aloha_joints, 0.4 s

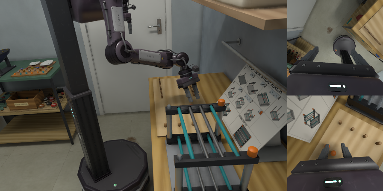R joints -14 20 -7 88 39 -72 64, 351 -437 89, 0 -48 -88, -100 -1 0, 40. L joints 105 61 -118 125 -73 -2 152, 371 244 333, 0 0 -100, 0 -100 0, 110. Torso joints 946. Base. Camera -328 -1053 634, 46 74 -49, 82 -56 -8
[1.834, 1.065, -2.065, 2.181, -1.283, -0.044, 2.650, 1.00, -0.248, 0.340, -0.124, 1.535, 0.682, -1.264, 1.110, 0.36, 0.946, 0.000, 0.000, 0.000]

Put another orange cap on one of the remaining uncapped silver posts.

[1.834, 1.065, -2.065, 2.183, -1.283, -0.045, 2.652, 1.00, -0.178, 0.313, -0.238, 1.429, 0.725, -1.220, 1.146, 0.36, 0.946, 0.000, 0.000, 0.000]
